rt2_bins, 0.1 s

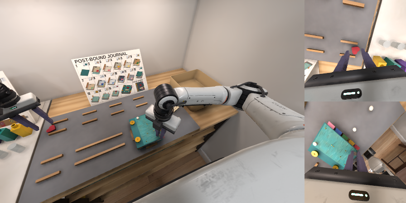R 338 -141 58, 1 0 -100, -81 -58 -1, 13. L 588 394 75, 0 0 -100, -36 93 0, 49. Base. Camera 144 -28 528, 64 -24 -73, -35 -94 0

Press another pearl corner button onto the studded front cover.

0 128 128 128 128 128 128 241 128 128 128 128 128 128 158 128 128 128
